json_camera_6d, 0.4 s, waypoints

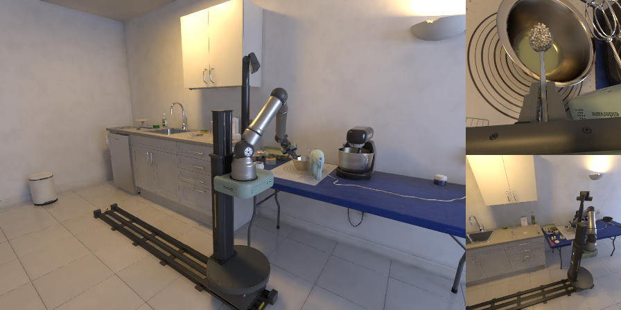R 471 5 1749, 61 58 54, 79 -37 -49, 9. Base. Camera 1284, 0 -97 -23
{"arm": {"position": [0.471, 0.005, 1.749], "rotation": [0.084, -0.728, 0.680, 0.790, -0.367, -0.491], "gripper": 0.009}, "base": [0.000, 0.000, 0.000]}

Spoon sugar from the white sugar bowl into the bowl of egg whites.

{"arm": {"position": [0.473, 0.001, 1.749], "rotation": [-0.062, -0.539, 0.840, 0.731, -0.597, -0.330], "gripper": 0.000}, "base": [0.000, 0.000, 0.000]}
